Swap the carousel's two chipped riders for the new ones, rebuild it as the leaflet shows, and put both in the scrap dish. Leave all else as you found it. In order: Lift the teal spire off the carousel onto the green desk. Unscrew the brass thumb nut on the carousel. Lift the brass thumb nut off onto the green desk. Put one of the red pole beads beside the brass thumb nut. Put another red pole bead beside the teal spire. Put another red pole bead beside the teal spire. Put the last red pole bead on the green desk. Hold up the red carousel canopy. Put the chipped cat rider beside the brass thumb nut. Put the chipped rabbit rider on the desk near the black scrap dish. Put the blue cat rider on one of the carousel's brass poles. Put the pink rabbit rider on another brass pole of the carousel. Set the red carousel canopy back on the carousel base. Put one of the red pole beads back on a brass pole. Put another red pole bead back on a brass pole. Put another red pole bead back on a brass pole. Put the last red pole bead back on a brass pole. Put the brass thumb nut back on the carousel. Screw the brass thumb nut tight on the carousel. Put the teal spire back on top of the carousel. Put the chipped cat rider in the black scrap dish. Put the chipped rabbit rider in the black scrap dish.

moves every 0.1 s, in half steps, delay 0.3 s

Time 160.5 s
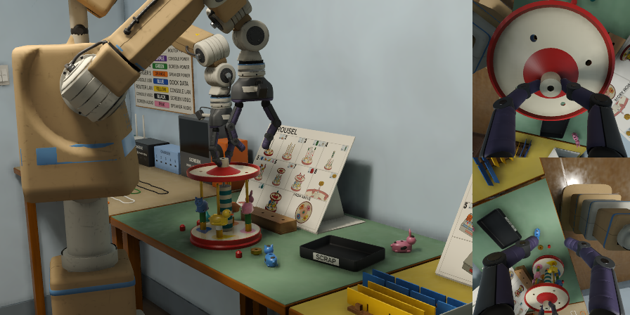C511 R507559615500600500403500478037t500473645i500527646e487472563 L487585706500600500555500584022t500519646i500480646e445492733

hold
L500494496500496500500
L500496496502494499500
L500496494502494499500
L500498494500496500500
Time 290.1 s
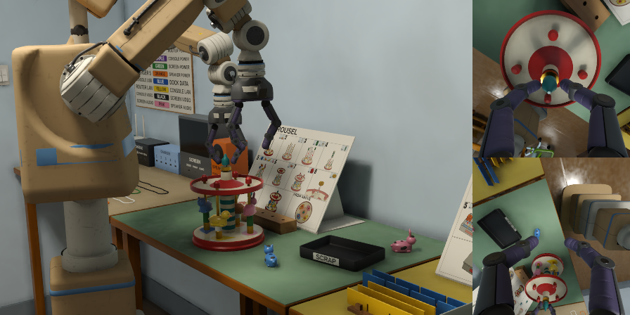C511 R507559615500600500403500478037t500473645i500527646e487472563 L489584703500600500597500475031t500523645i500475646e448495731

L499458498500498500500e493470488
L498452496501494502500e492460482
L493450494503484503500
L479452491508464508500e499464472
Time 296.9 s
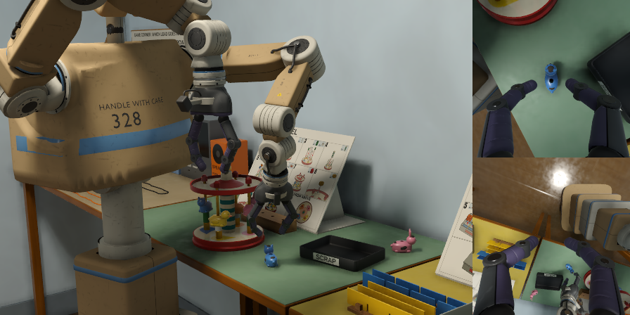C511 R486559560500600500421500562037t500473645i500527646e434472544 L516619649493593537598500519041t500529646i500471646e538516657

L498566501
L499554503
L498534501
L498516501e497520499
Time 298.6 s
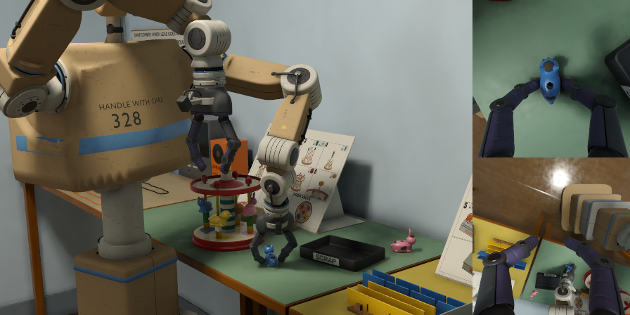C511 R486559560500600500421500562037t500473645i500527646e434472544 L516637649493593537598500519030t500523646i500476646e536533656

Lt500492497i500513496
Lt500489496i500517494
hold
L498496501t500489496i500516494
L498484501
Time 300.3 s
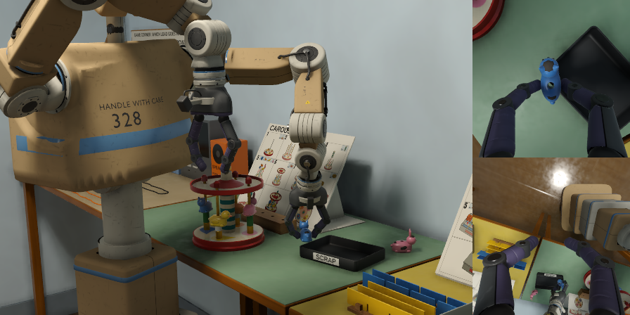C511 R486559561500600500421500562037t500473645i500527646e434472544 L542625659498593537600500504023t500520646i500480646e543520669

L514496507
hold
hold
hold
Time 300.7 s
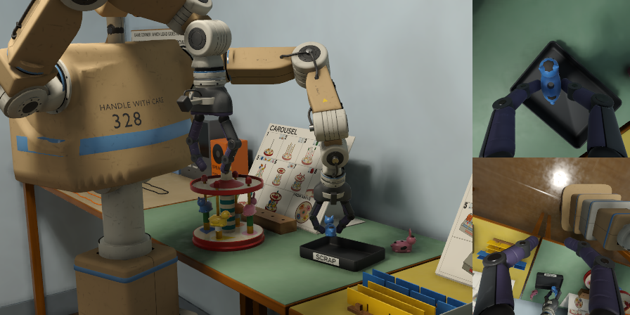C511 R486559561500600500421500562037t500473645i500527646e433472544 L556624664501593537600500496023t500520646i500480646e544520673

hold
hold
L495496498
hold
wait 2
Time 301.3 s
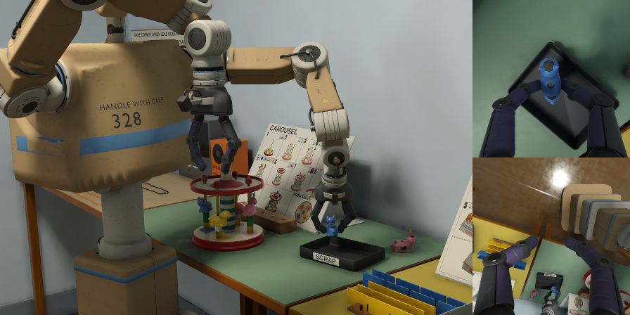C511 R486559561500600500421500562037t500473645i500527646e434472544 L556624665502593537600500496023t500520646i500480646e544520673

L492514497500498500500
L489532494500494500500e497542488
L490542496
L494542500500498500500
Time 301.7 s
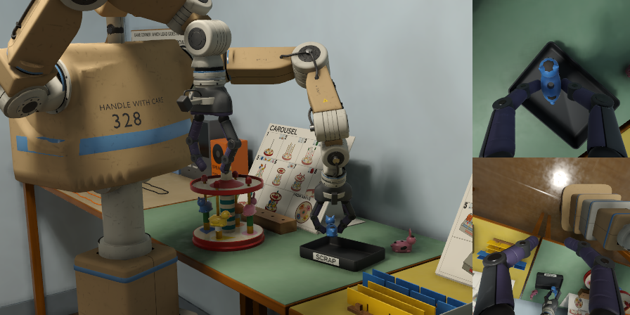C511 R486559561500600500421500562037t500473645i500527646e434472544 L556625664502593537600500496023t500520646i500480646e544520673

L496534500
L497520499
L498508501
hold
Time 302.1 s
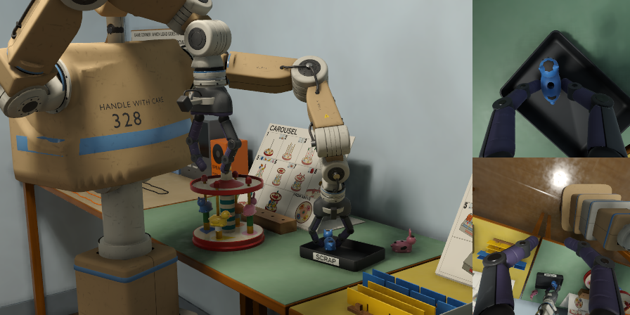C511 R486559561500600500421500562037t500473645i500527646e434472544 L555635664500593538600500499023t500520646i500480646e543530671

hold
hold
Lt500494498i500508498
Lt500501500i500501500
Lt500502500i500498500
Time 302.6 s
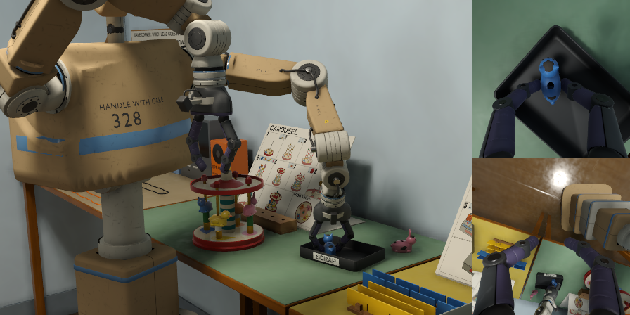C511 R486559561500600500421500562037t500473645i500527646e434472544 L555636664500593538600500499023t500520646i500480646e542531670

Lt500504500i500496500
Lt500506500i500494500
Lt500506500i500494500
Li500497500
hold
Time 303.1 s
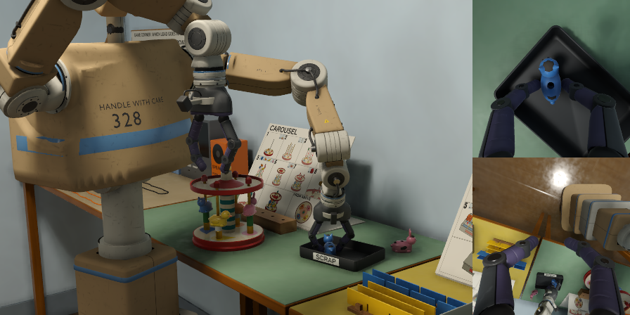C511 R486559561500600500421500562037t500473645i500527646e434472544 L555636664500593538600500499030t500523646i500477646e542531670

L497484499
L497464499
L496444502
L496426502
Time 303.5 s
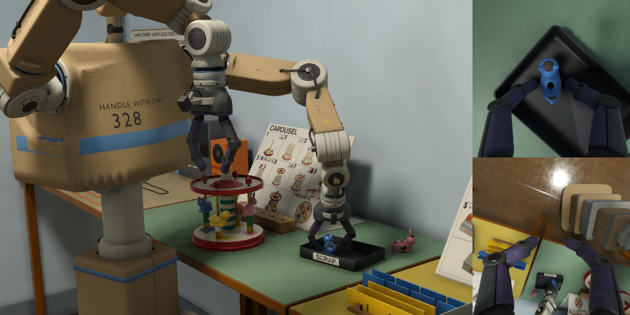C511 R486559561500600500421500562037t500473645i500527646e434472544 L555636664500593538600500499039t500528646i500473647e542531670

L500422500498508501500
L503432503495522504500
L519444503494540507500
L541454505490558506500
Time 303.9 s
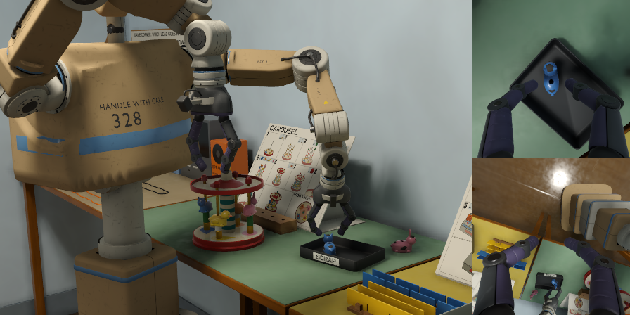C511 R486559561500600500421500562037t500473645i500527646e434472544 L555621663502593536600500496039t500528646i500473647e544520676

L561466507490568506500
L573478508491574504500e502490547
L574492506492574501500e504514550
L578500506492576497500e503530555
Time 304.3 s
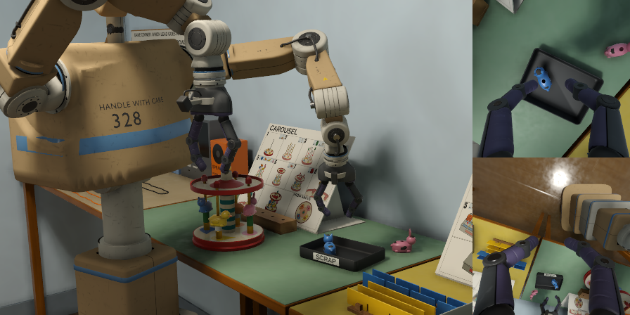C511 R486559561500600500421500562037t500473645i500527646e434472544 L562612664509595529593503463039t500528646i500473647e545512682

L579504508495578493500e502536556
L577508509498578490500e500538548
L575514508502576488500e499528533
Re504504505 L575520508503576486500e497528525
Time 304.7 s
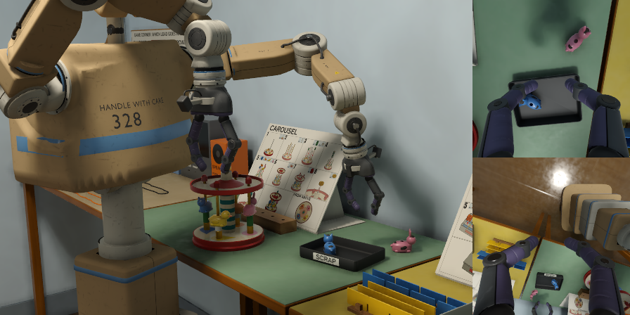C511 R486559561500600500421500562037t500473645i500527646e433472544 L582612665522597513552499415039t500528646i500473647e545515697

L561524505503566486500e496530521
L536524504503546486500
L516518502502528488500
L503506501500512496500
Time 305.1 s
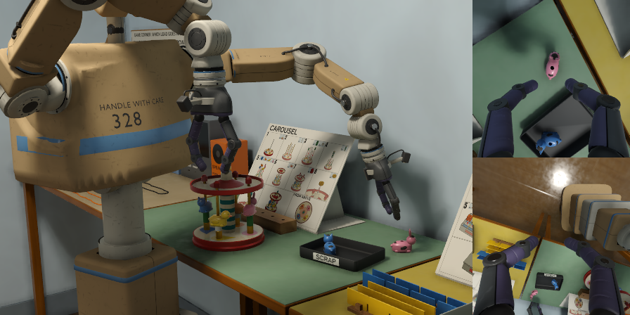C511 R486559561500600500421500562037t500473645i500527646e433472544 L597616667532595501506499400039t500528646i500473647e545520702

hold
L496498500
hold
hold
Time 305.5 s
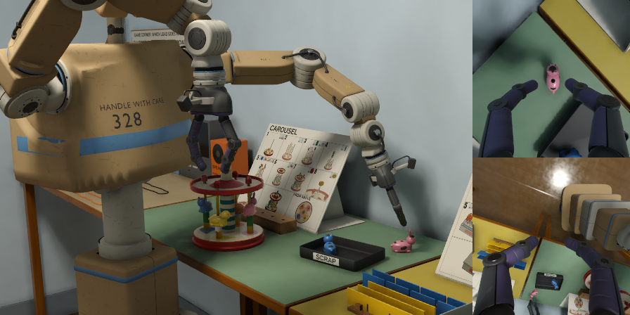C511 R486559561500600500421500562037t500473645i500527646e433472544 L601619667537593496488501401039t500528646i500473647e545523704

L497520497t500501500i500498500
L498546494497498499500
L497560497
L497564497
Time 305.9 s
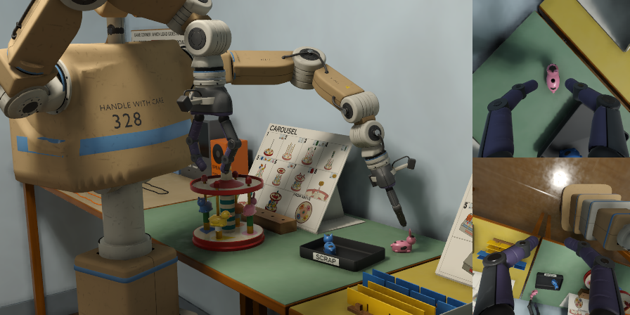C511 R486559561500600500421500562037t500473645i500527646e433472544 L601620667537593496488500401039t500528646i500473647e545523704

L496552500
L496534500
L496514500
hold
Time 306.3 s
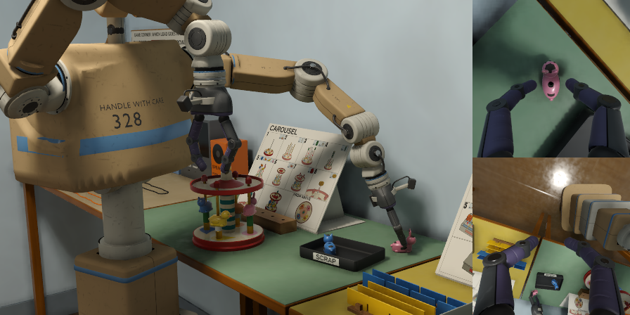C511 R486559561500600500421500562037t500473645i500527646e433472544 L601634666537593495489500401042t500529646i500471647e545531700

hold
hold
hold
hold
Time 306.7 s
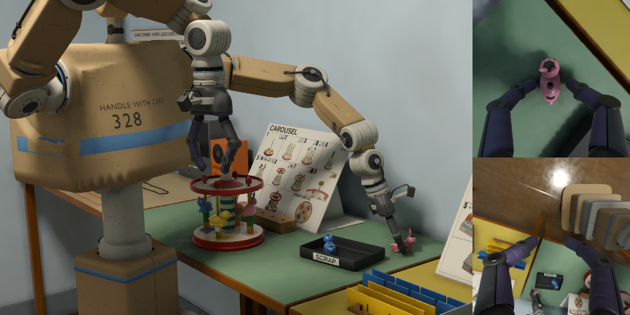C511 R486559561500600500421500562037t500473645i500527646e433472544 L601637666537593495489499401042t500529646i500471647e544535698

hold
L498494501
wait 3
Lt500495500i500505500
hold
Li500505500
Lt500495500i500505500
Li500505500
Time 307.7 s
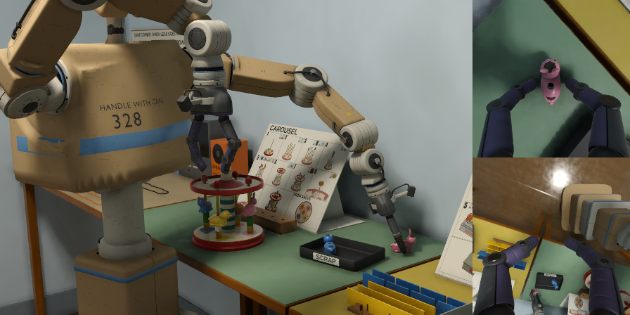C511 R486559561500600500421500562037t500473645i500527646e433472544 L601637667537593495489499401040t500528646i500471647e544535698

Lt500496500i500505500
Lt500495500i500502500
Lt500497499i500505498
Lt500493497i500512496
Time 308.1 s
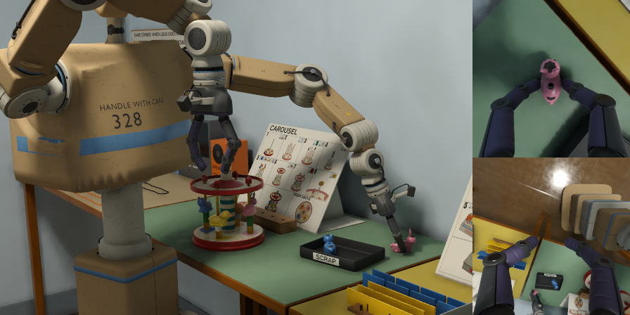C511 R486559561500600500421500562037t500473645i500527646e433472544 L601637667537593495489499401026t500521646i500478647e544535698

Lt500490496i500517494
hold
L497494499t500490497
L497484499
L496468500t500491497i500513495
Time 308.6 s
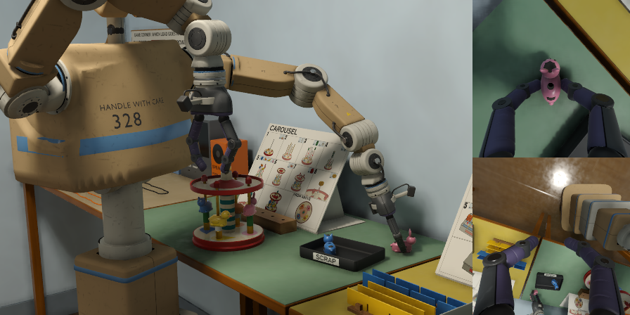C511 R486559561500600500421500562037t500473645i500527646e433472544 L601637667537593495489499401024t500520646i500479646e544535698

L491460499t500495499i500508498
L484458494500498500500t500496499i500507498
L466462486502496499500
L439466474503494501500
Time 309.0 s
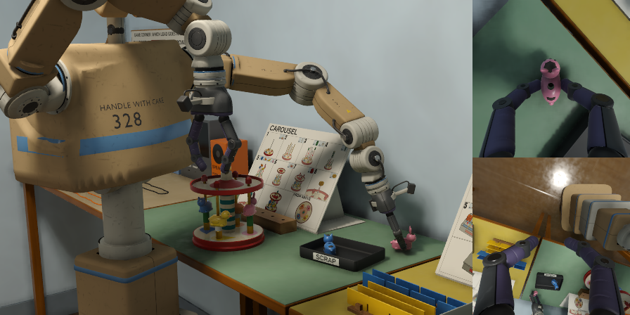C511 R486559561500600500421500562037t500473645i500527646e433472544 L601634667538593495489499401024t500520646i500480646e544533700

L421474466501492502500t500494498i500509498
L412482461500492500500t500493498i500510497
L412490461500494500500t500492497i500512496
L415492462501494502500t500491496i500514495
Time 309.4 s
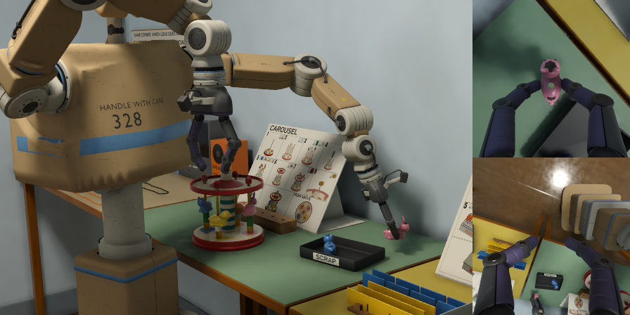C511 R486559561500600500421500562037t500473645i500527646e433472544 L594627663538593497491500400025t500521646i500479646e545527703

L423496465501494502500t500490496i500515495
L441498473503494501500t500489496i500516494e506498456
L463498483t500491497i500513495
L484496494t500495499i500508498
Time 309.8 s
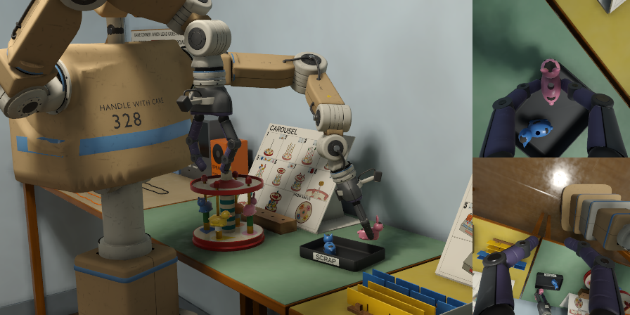C511 R486559561500600500421500562037t500473645i500527646e433472544 L576624655538592498496499400024t500520646i500480646e545527700

Lt500496499i500507498
hold
Li500507498
L497506499
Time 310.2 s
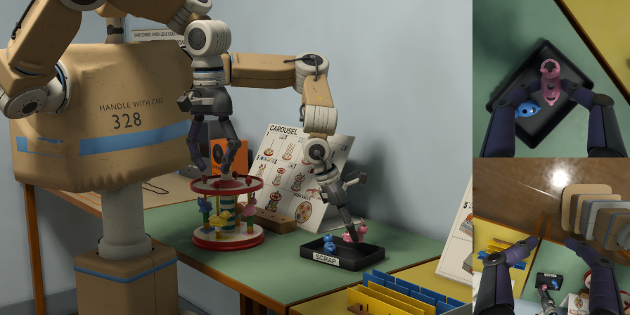C511 R486559561500600500421500562037t500473645i500527646e433472544 L567624651538593500499500400024t500520646i500480646e546526694

L497526499500498500500
L497540499
L499542498i500508498
L497534499497500499500t500493498i500509497
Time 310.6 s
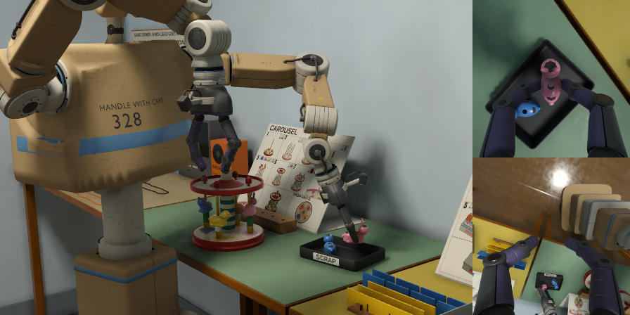C511 R486559561500600500421500562037t500473645i500527646e433472544 L567625651537593500499501400025t500521646i500479646e546527693

L496524500t500492497i500511496
L496512502t500493498i500509497
Lt500495499i500507498
L497498499
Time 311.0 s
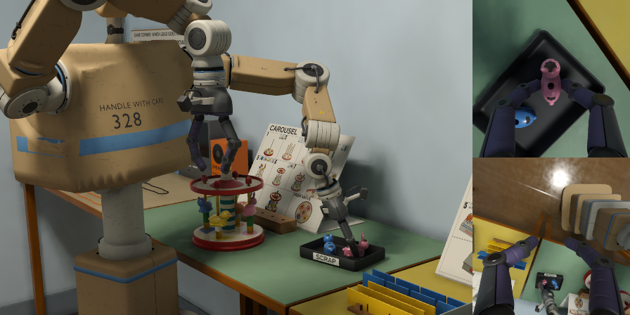C511 R486559561500600500421500562037t500473645i500527646e433472544 L568634651537593500500500400025t500521646i500479646e545533691

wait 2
Lt500498499i500504499
Lt500501500i500501500
Lt500502500i500498500
Lt500504500i500496500
Lt500507500i500494500
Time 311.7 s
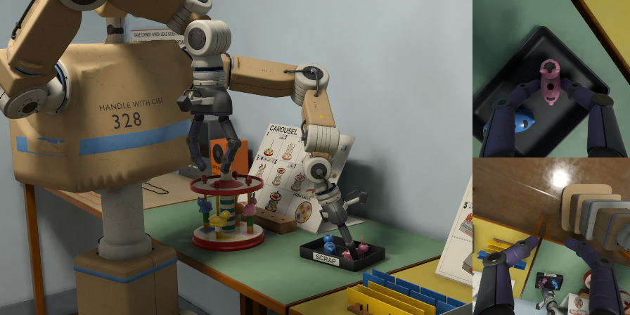C511 R486559561500600500421500562037t500473645i500527646e433472544 L568636651538593500500500400026t500521646i500478647e545534691

hold
Li500497500
Lt500501500
L498484501
L498464501
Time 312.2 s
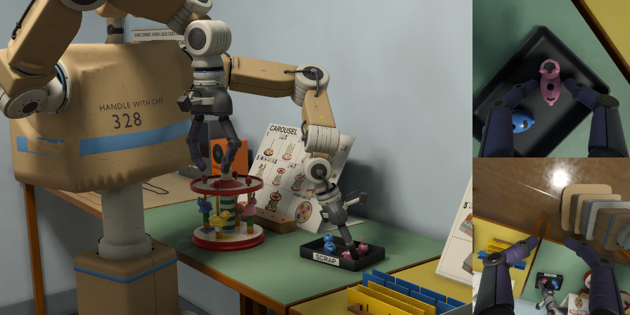C511 R486559561500600500421500562037t500473645i500527646e433472544 L568636651538593500500500400038t500528646i500473647e545534691

L497442499
L497424499
L497416499501500508500
L497422499502500521500
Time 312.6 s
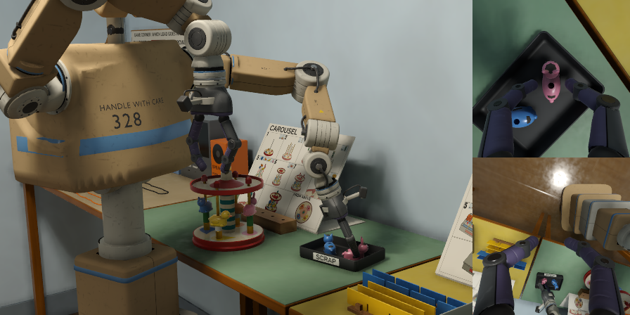C511 R486559561500600500421500562037t500473645i500527646e433472544 L568632651538593500500499400039t500528646i500472647e545532692

L491424495502500532500
L480424489502500540500
L471436482502498540500e499458477
L467462479501498532500e499468466
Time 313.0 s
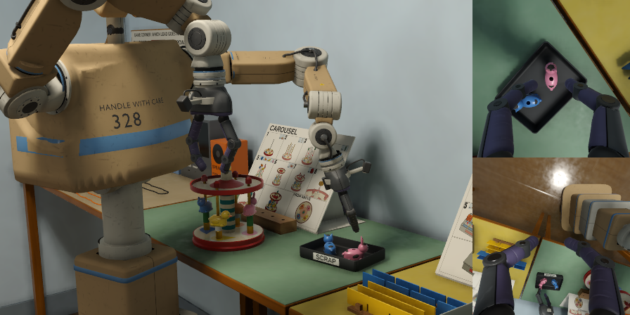C511 R486559561500600500421500562037t500473645i500527646e433472544 L567615650528596499500499400039t500528646i500472647e546522696

L473480483500500522500e499482472
hold
hold
hold
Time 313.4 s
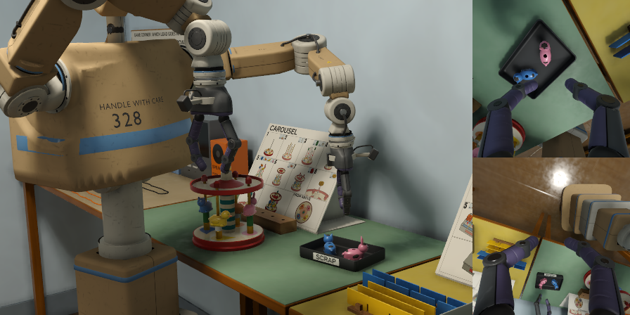C511 R486559560500600500421500562037t500473645i500527646e434472544 L560604646502600500500500400039t500528646i500472647e545513693

hold
hold
L496498500
hold
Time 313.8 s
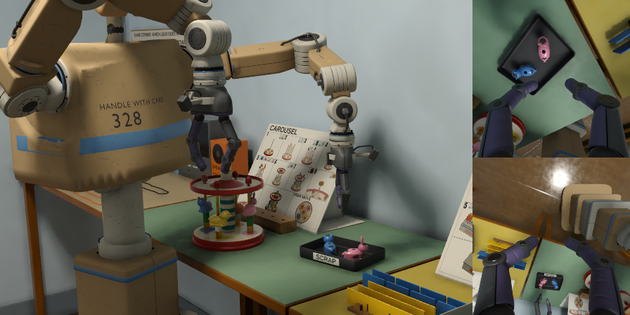C511 R486559561500600500421500562037t500473645i500527646e434472544 L560604646500600500500500400039t500528646i500472647e545513693

hold
hold
hold
hold
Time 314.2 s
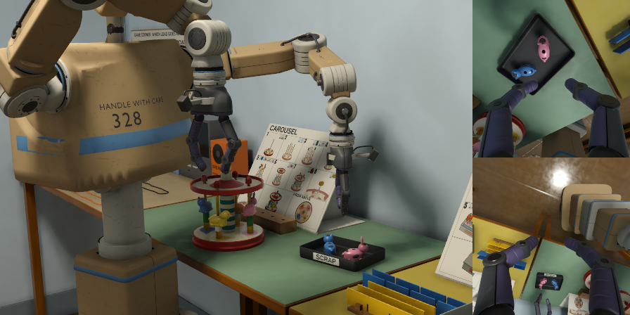C511 R486559561500600500421500562037t500473645i500527646e433472544 L560604646501600500500500400039t500528646i500472647e545513693

hold
hold
hold
hold
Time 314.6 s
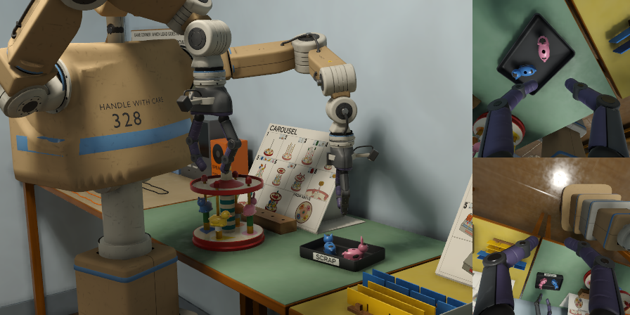C511 R486559561500600500421500562037t500473645i500527646e433472544 L560604646501600500500500400039t500528646i500472647e545513693

done
